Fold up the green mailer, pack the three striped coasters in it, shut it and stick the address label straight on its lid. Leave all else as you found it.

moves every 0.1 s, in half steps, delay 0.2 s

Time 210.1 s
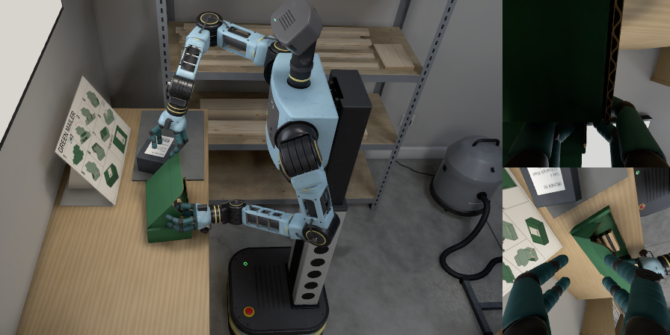C545 R446770540477595480593515467049t519468631i519533631m481532631r481468631e475707625 L452805494402502482518500402000t519505630i519493630m481493630r481505630e569777471

R504506436524456485500
R505508433524454485500
R504512431522454486500
R508514434519458486500
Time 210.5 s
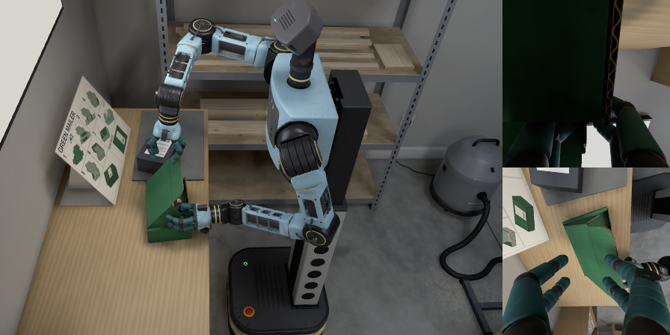C545 R446770530490599488599509492049t519468631i519533631m481532631r481468631e470706611 L452805494402502482518500402000t519505630i519493630m481493630r481505630e570777471

R518522453515470490500
R528528477
R536534497502494503500
R538538507498498508500e499506510
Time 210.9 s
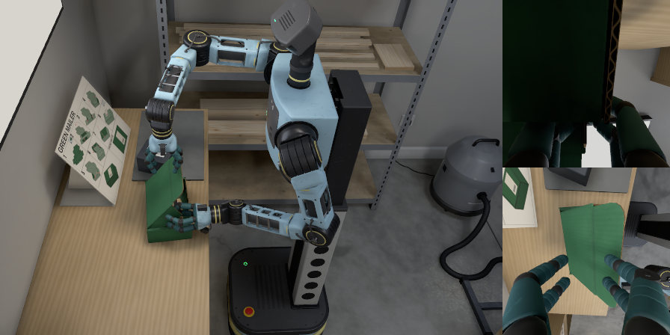C545 R447773520500600498599501515049t519468631i519533631m481532631r481468631e468708595 L452805494402502482518500402000t519505630i519493630m481493630r481505630e570777471

R533542508497500511500
R528548506497500511500i500501500
R518552503497500511500i500502500
R508556502499500513500m500502501
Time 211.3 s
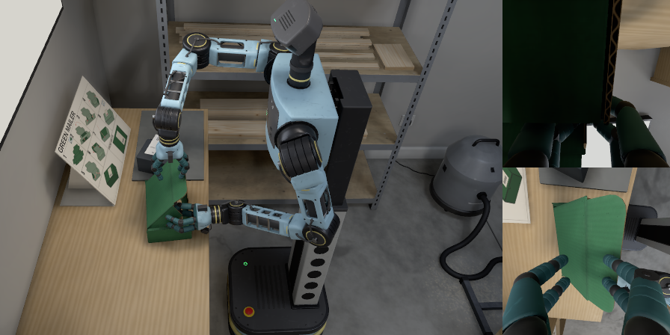C545 R452778520497600499598503518047t519468631i519531631m481531631r481468631e467709594 L452806494402502482518500402000t519505630i519493630m481493630r481505630e569777470

R496552500497500514500m500502501
R488546500497500514500i500502501m500502501
R488536500
hold
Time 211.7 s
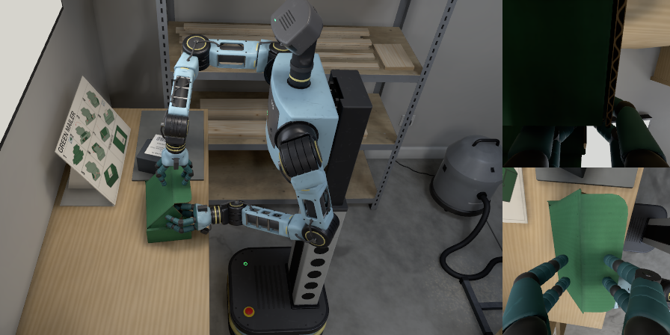C545 R454786520491600498598509518048t519468631i519532631m481532631r481468631e467712595 L452806494402501482518500402000t519505630i519493630m481493630r481505630e569777470

R504502502500500500500
R515482505501500494500 Lt500478487i500533476m500534474r500467474
R518462505502500492500i500499500 Lt500492496i500513494m500513493r500487493
R515452505503500489500 Lt500501500i500499500m500499500r500501500
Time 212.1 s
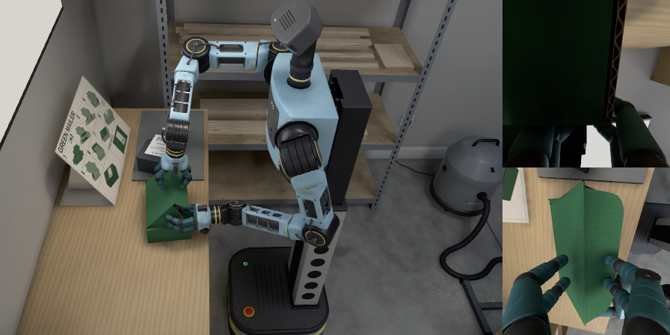C545 R452789520488599497598512518049t519468631i519533631m481533631r481468631e467714595 L452806494402501482518500402000t519505630i519493630m481493630r481505630e569777470

R508460502 Lt500503500i500497500m500497500r500503500
Rm500499500 L506500501t500504500i500495500m500496500r500505500
L527500505t500508500i500491500m500492500r500509500
L548500508t500508500i500494500
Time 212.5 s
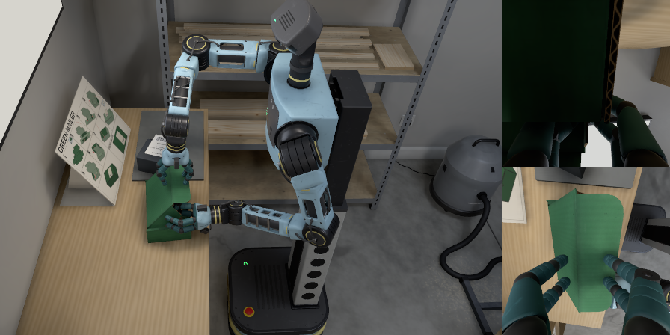C545 R454783520493600498598507519048t519468631i519532631m481533631r481468631e467712595 L452805494402502482518500402001t519508631i519491630m481490631r481507631e569777470

L569498511498502501500t500505500m500497500
L574498513i500499500
Rm500499499 L564498512498502501500
L546498506e529484494
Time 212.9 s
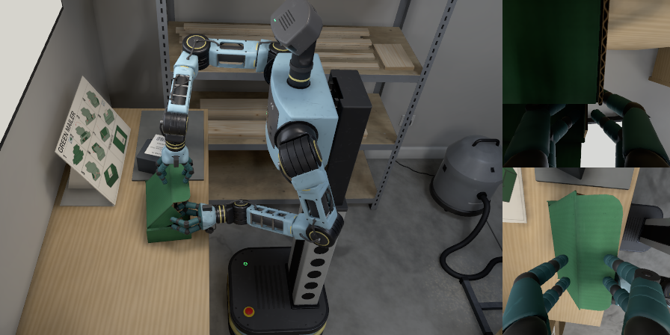C545 R454782520494600499598506519048t519468631i519532631m481533631r481468631e467711595 L458806495402502482518500402016t519516631i519484630m481483631r481515631e573775469

L529498494i500500501
L518498477
Rm500501501 L514498458
Ri500501500 L513498449
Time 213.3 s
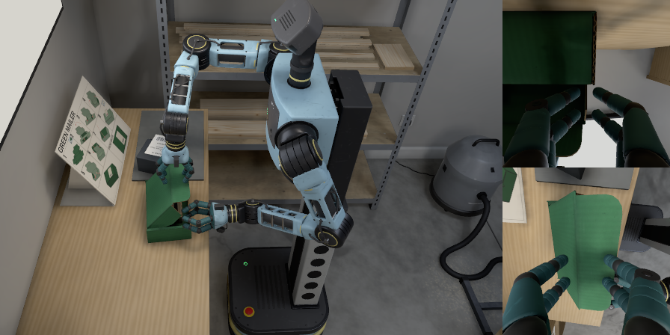C545 R454782520494600499598506519048t519468631i519532631m481532631r481468631e467711595 L466805496401502483517499401016t519516631i519484630m481484630r481516631e578772467

L509500459
L506498475m500500501
hold
hold
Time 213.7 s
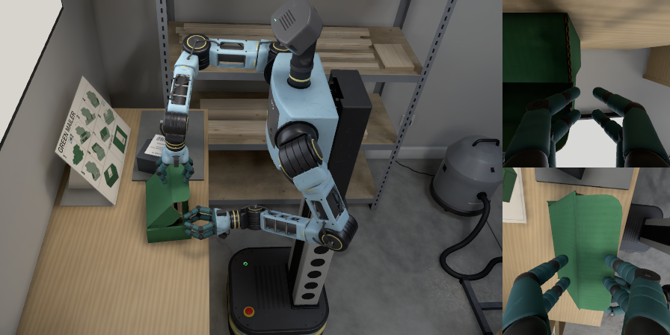C545 R454782520494600499598506519048t519468631i519532631m481532631r481468631e467711595 L468805489401502483517499401016t519516631i519484631m481484630r481516631e580770462

hold
L494492480502498485500t500506500i500493500m500494500r500506500
Rm500500499 L488484458506498468500t500518500i500482500m500482500r500518500
L478480446507498455500t500529500i500471500m500471500r500529500
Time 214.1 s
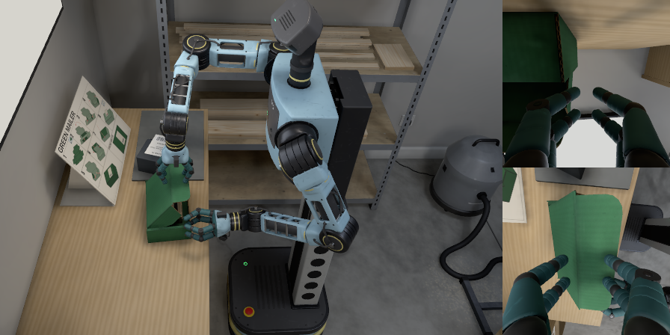C545 R454782520494600499598506518049t519468631i519533631m481532631r481468631e467711595 L468805488401502483517499401017t519517631i519484631m481484631r481516631e580770461

L472476444509498454500t500527500i500472499m500472499r500528500e539486573
L462474455510498456500i500481499m500481499
Ri500499500m500500501 L452476469513500457500
L436486484515504453500
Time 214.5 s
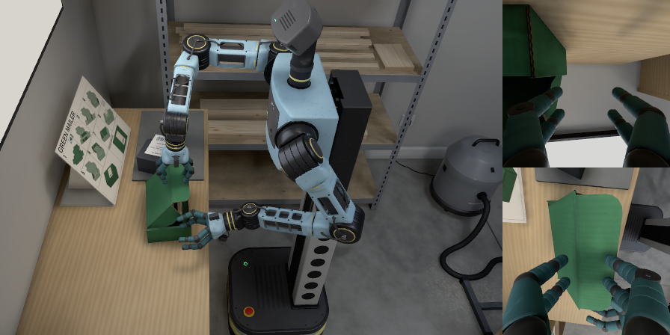C545 R454782520494600499598506519049t519468631i519533631m481532631r481468631e467711595 L465804480405525482519499402075t519547631i519456632m481456632r481544632e586767467

L422496492517508449500
L408500496519510448500
L398500496519510448500
Ri500501500 L395498495517508449500
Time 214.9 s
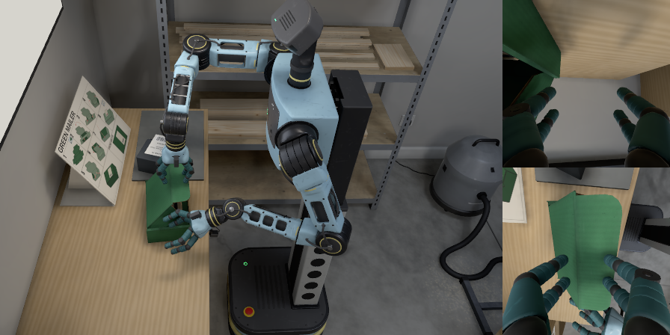C545 R454782520494600499598506519048t519468631i519532631m481532631r481468631e467711595 L454802476413548485518503402084t519550631i519450631m481450631r481550631e576772460

L398496496517508449500
L411496502519508451500
Rm500500499 L423498513519506451500
L432502535520506452500
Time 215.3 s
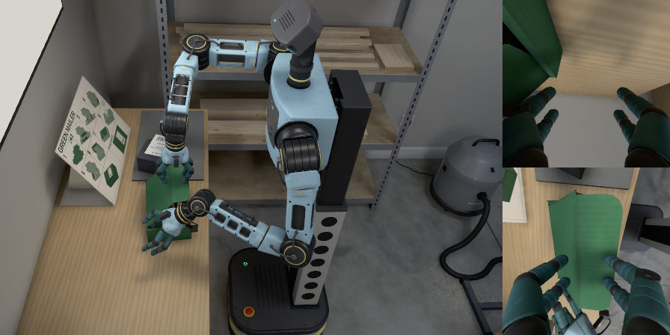C545 R454782520494600499598506519048t519468631i519532631m481533631r481468631e467711595 L438803475429570494516507402084t519550631i519450631m481450631r481550631e551776451

L437506558520506452500
L442512581520506452500
L447518597519506451500
Rm500500501 L459524599519506451500
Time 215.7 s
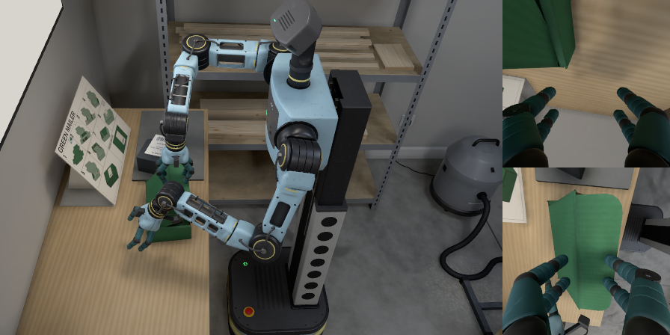C545 R454782520494600499598506519049t519468631i519533631m481532631r481468631e467711595 L427804480450586504516513402084t519550631i519450631m481450631r481550631e529775454

L470528595519506451500
Ri500499500 L482536587520506452500
L491546579518506453500
Ri500499500 L499552569517506456500
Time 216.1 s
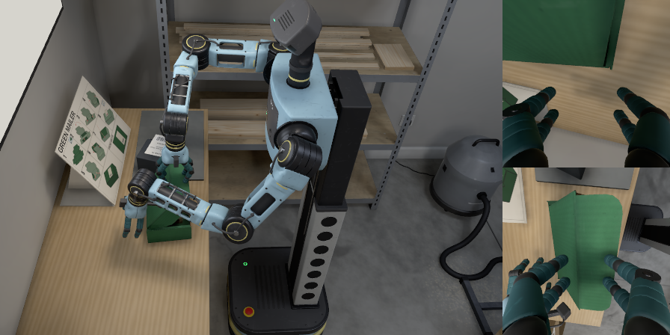C545 R454782520494600499598506518049t519468631i519533631m481532631r481468631e467711595 L421809495475596514517519403084t519550631i519450631m481450631r481550631e509770465

Ri500501500 L505552556514506463500
Ri500501500 L507538538510504475500
L508522521
hold
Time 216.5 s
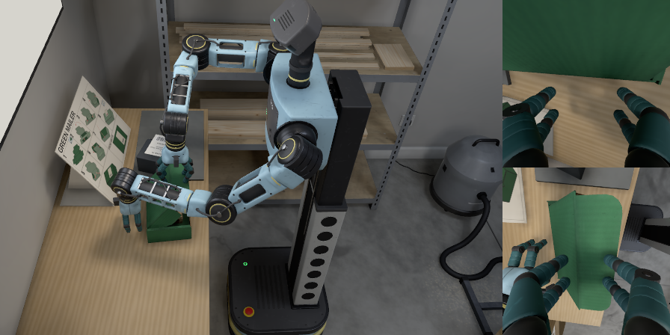C545 R454782520494600499598506518048t519468631i519532631m481532631r481468631e467711595 L420817505498597523519523405084t519550631i519450631m481450631r481550631e497761475

hold
hold
Rm500500499 L503498501500500500500
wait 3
Ri500499500m500500501
R502500499
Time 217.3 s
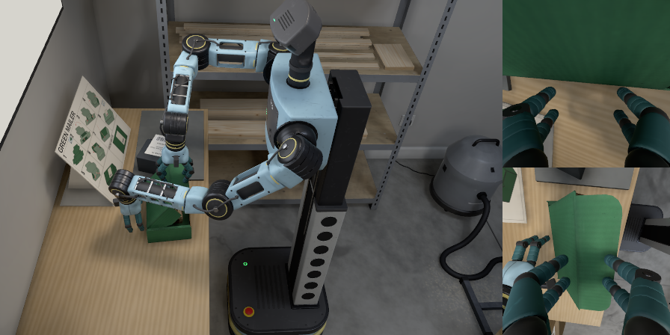C545 R454782520494600499598506519048t519468631i519532631m481532631r481468631e467711595 L421818507502597525519524405084t519550631i519450631m481450631r481550631e495759477

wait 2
L507500500
R503500501 L512500500
L517500501
R503502501 L517500501502500499500
R508514502499500506500m500501500e500500500 L514498500
R514526503497500511500m500501499
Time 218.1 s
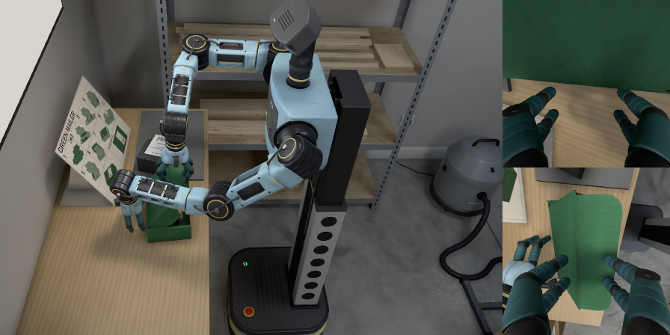C545 R454782520494600499598506519048t519468631i519532631m481532631r481468631e467711595 L422819507502597525519524405084t519550631i519450631m481450631r481550631e496760477

R518538503498500515500 L504498500
R518542503496502519500i500501500
R515546502496502524500
R511548503494500528500
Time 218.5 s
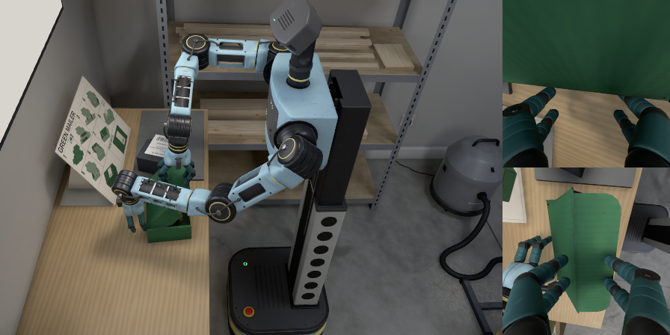C545 R456785521490599498598510519048t519468631i519532631m481532631r481468631e467711596 L423819507502597525519525405084t519550631i519450631m481450631r481550631e497761476

R506548501494500532500m500500501
R500546500494500535500
R490544499493500538500
R486542497492500540500i500498500m500498500e501514478
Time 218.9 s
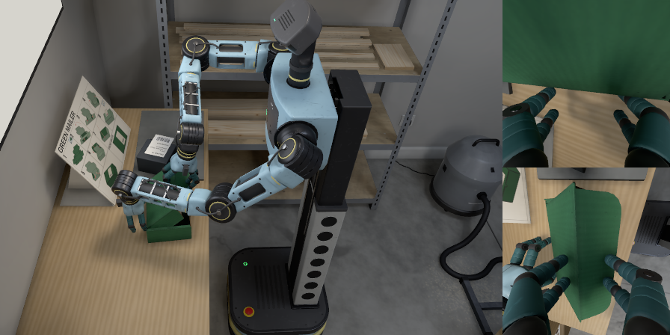C545 R457793521477597496596524517050t519468631i519534631m481533631r481468631e467713595 L423819507502597526519525405084t519550631i519450631m481450631r481550631e497761476

R489544497492500540500
R497544499492500543500m500497500
R508546502492500543500i500497501
R515544502492500540500t500497500i500501501m500501500r500497500
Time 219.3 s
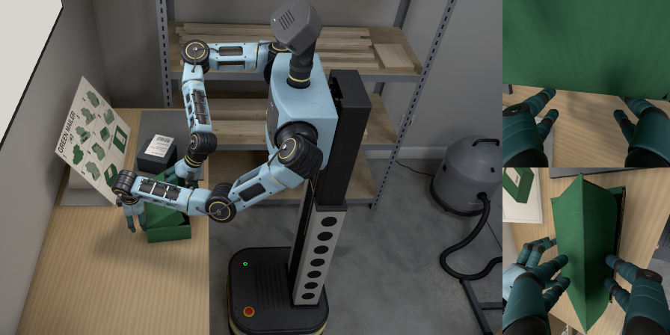C545 R455799521458590492589543516050t519468631i519534631m481534631r481468631e468716592 L423819507502597525519525405085t518551631i519450631m481450631r481550631e497761476

R518534503496500517500t500497500
R518524503502500492500t500497500i500503500m500502500r500497500 Lt500499500
R515516502505500471500m500502500r500498500
R513510501508500460500
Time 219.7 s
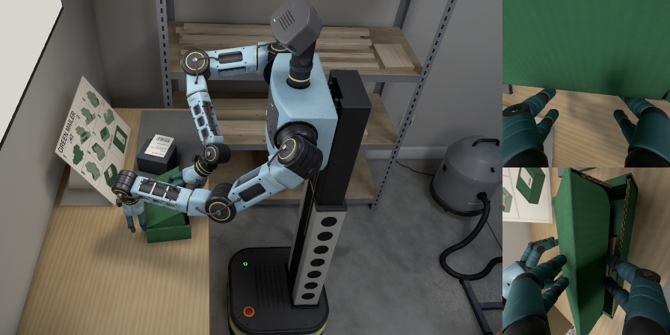C545 R456806521441580489578560514053t519465631i519534632m481534631r481465631e468721588 L423819507502597526519525405085t518551631i519450631m481450631r481550631e497761476

R511508503507500455500i500503500r500501500
R508508502508500452500m500503501
R507512503508500452500t500502500i500505500m500504501r500502500
R506516501508500452500i500498500m500498500
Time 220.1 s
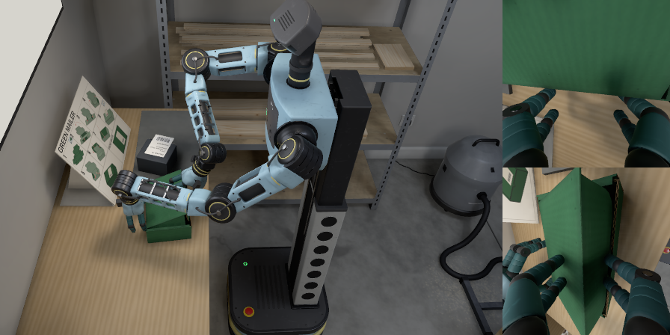C545 R459808521455589492587546516054t519462631i519533631m481533631r481462631e468721590 L423819507502597526519525405084t518550631i519450631m481450631r481550631e497761476

R503524501507500455500t500506499i500489498m500489498r500509499
R502526499505500459500i500490499m500490499 Lt501500501
R502522499502500470500t500507499i500492499m500492499r500511499
Rt500507500i500491499m500491499r500511499
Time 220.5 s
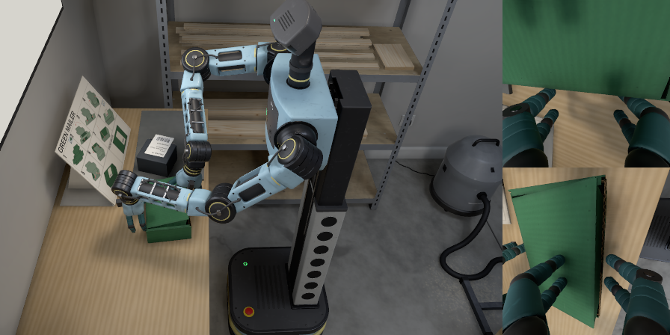C545 R460810521477597496596523518053t519464631i519533631m481533631r481464631e468722591 L423819507502597526519525405084t518550631i519450631m481450631r481550631e497761476

Rm500493499 Lt500499500
Ri500494499r500506500
Rt500503500i500497500m500497500r500501501 Lt500499499
Ri500499500m500499500r500498501 Lt500500499
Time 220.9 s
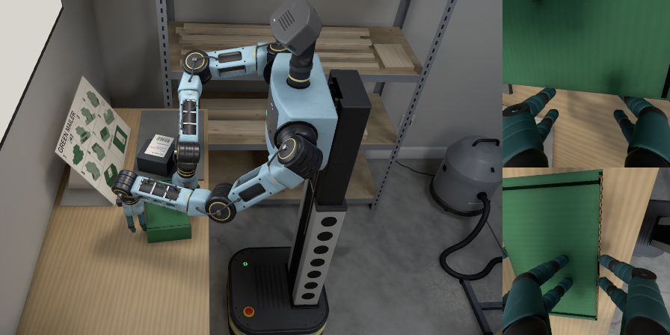C545 R460812521489599497598511518040t519468631i519525630m481525630r481473630e468724591 L423819507502597525519525405084t519551632i519450631m481450631r481550631e497761476

Rt500501500i500500501m500500501r500497500
Rm500501500
R500500500i500501500r500496501 L500496500t500504500i500495500m500495500r500505500
R500480500502500499500t500498500i500503500m500503500r500495501 L489484497t500505500
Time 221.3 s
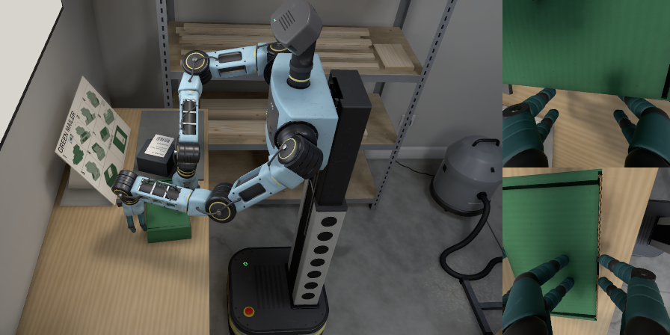C545 R460812521489599497598511518040t519469631i519526631m481526631r481474630e468724591 L423819508502597526519525405084t518550631i519450631m481450631r481550631e497761476

R500458504501502497500t500504501i500499500m500501501r500502501 L478468495498500501500t500493500i500507500m500507500r500494500
R496446524492510491500i500500501e495466545 L479450497494500506500t500487500i500512500m500512500r500489500
R494446546483522485500i500500501e500474583 L489436497490500514500t500487500i500512500r500489500
R489454566476532477500t500507498i500489497m500488497r500510497e507480609 L500430500487502520500t500488500i500512500m500511500r500489500
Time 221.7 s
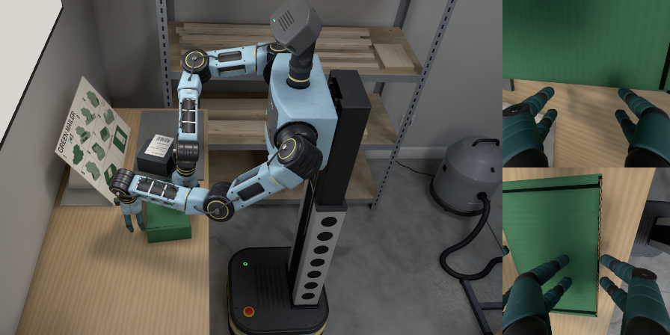C545 R460809521490599498598510518040t519471631i519527631m481528631r481471631e468723592 L421816507502597525519524405082t518549631i519450631m481451631r481550631e496760476

R487460574474536474500t500502500i500499500m500498500r500501500 L507432500484502524500t500488500i500512500m500512500r500489500
R487464577471536473500i500501500 L510442501484504527500t500488500i500512500m500512500r500489500
R485468578473536472500t500498501 L513456499483504525500t500495500i500511500m500512500r500488500e528526492
R485470578474538474500t500499500m500502500 L518472495483504525500t500495500i500505500m500505500r500495500e534528490
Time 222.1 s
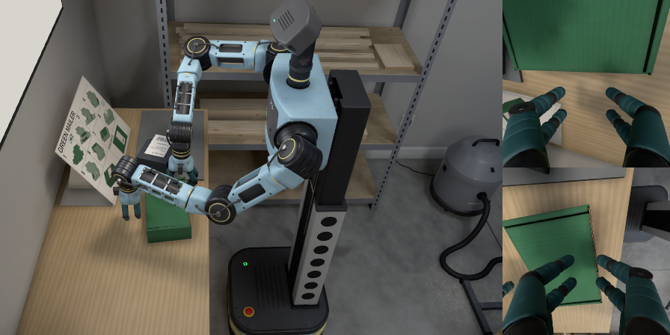C545 R458802531500599487600500501030t519476631i519523631m481523631r481477630e469719606 L420806507492598518516519403051t518533631i519465631m481465631r481537631e497761475

R485474578474538474500 L528484492483502525500i500504500m500505500r500494500
R485476578472538475500 L543494485483502525500t500493499i500510498m500510498r500490498
R487480577471536473500 L554498478484502527500t500482494i500529489m500529489r500471489
R485486578471538473500 L562498475484504527500t500501500i500500501m500499500r500499500
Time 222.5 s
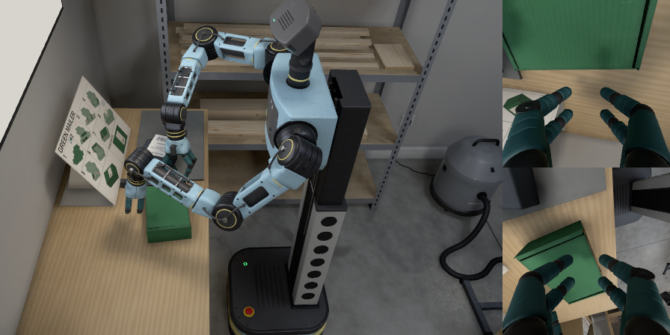C545 R456798542510595471597485482035t519474631i519525631m481525631r481475631e475719624 L422801506479597509512512401037t518526631i519473631m481473631r481528631e502766473

R485492578473538472500 L566498473483504525500i500492502
R483498579474538474500 L561494476483504522500i500486504m500486504
R483500579474536474500 L549492481487502520500
R483502582472536475500 L533492489
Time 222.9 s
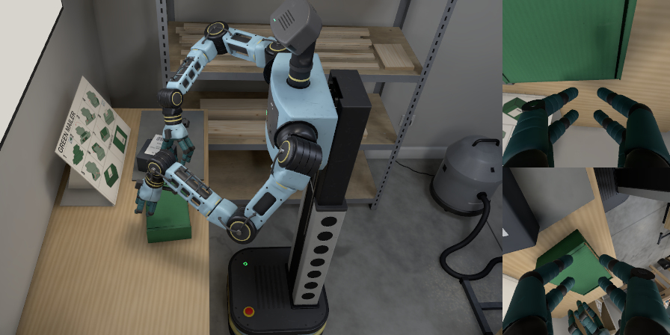C545 R453795554516588454588467467035t519474631i519525631m481526631r481475631e484722638 L431801502465594501509505401029t518524630i519479630m481478630r481521630e513772466

R482502584472538475500
R481502585472538475500e550508537 Lr500501500
R482502587472538475500e546506532 L503500498498500501500
R481502585472538475500e537506524
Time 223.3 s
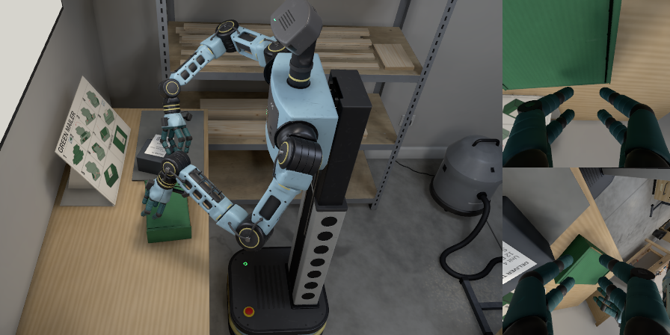C545 R450795567516577439575450456035t519474631i519526631m481526631r481475631e494724647 L436800500458591497508501400035t518526631i519475631m481475631r481525631e520775462

R482502584471538473500
R481504583471536473500
R482504580472536475500
R481504578472536475500
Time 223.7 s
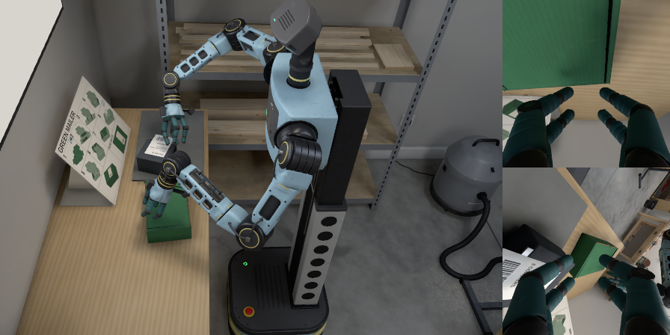C545 R447795580513565425556433452035t519474631i519526631m481526631r481475631e501725652 L436800500458591496508500400035t518526631i519475631m481475631r481525631e520775462

R480504574474538474500
R483504570474538474500
R481506564474538474500e516532499
R482514558472538475500e516542495
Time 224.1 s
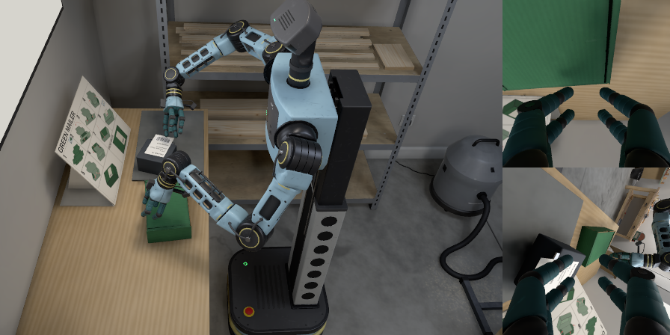C545 R443796592505552415536419453035t519474631i519526631m481526631r481475631e504727653 L436800500458591497508500400035t518526631i519475631m481475631r481525631e520775462

R482526554472538475500e511554488
R481542549472538475500e508566479
R481558545472538475500e503578467
R484564538475536475500e499584461
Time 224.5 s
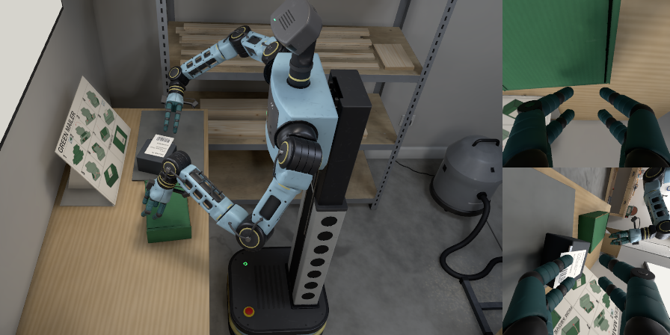C545 R440798602493539408515409461035t519474631i519526631m481526631r481475631e507733653 L436800500458591497508500400035t518526631i519475631m481475631r481525631e520775462

R487564532477532479500e495578454
R493546519484522486500
hold
hold
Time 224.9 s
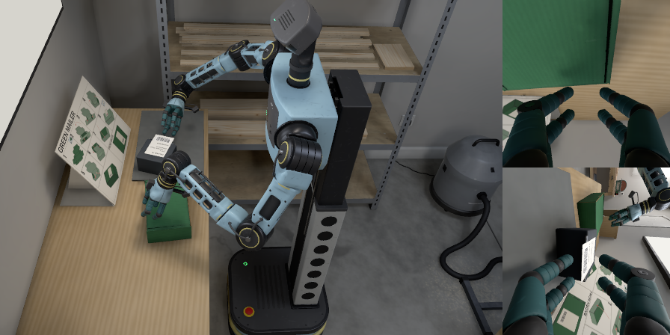C545 R436808608481527406497404473035t519474631i519526631m481526631r481475631e507744648 L436800500458591497508500400035t518526631i519475631m481475631r481525631e520775462

hold
hold
hold
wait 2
R502496496 L502498496
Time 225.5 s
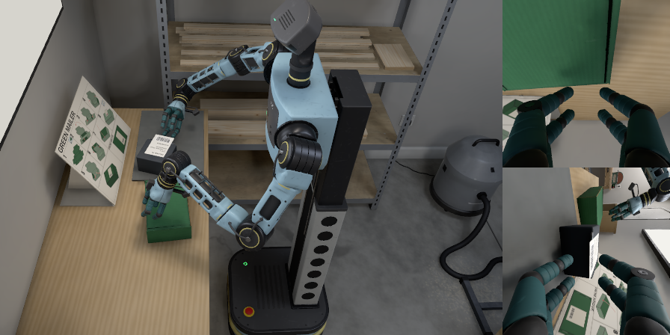C545 R436810609478526406494403475035t519474631i519526631m481526631r481475631e507748645 L436800500458591496508500400035t518526631i519475631m481475631r481525631e520775462

hold
hold
R502498496 L501500497
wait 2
R503498498
R502498496t500505500i500495500m500495500r500505500
R500498486
R497498473t500501500i500499500m500499500r500501500e505510497
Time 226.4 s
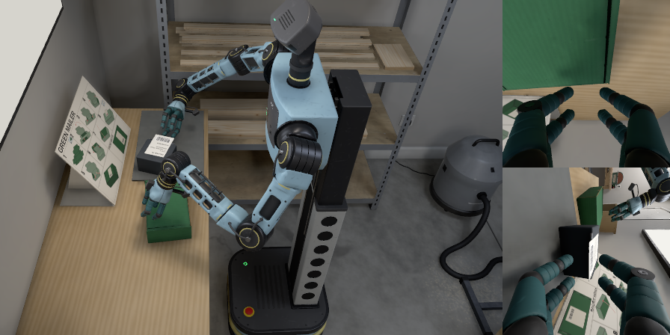C545 R436810608478526406494403475035t519474631i519526631m481526631r481475631e507748645 L436800500458591496508500400035t518526631i519475631m481475631r481525631e520775462

R494498464502500499500t500504499i500493498m500494498r500506498e507514496
R492498458t500501500i500499500m500499500r500501500e509518492
R492498458t500504499i500495499m500495499r500505499e506518491
R492498458t500505498i500493498m500493498r500507498e505518490
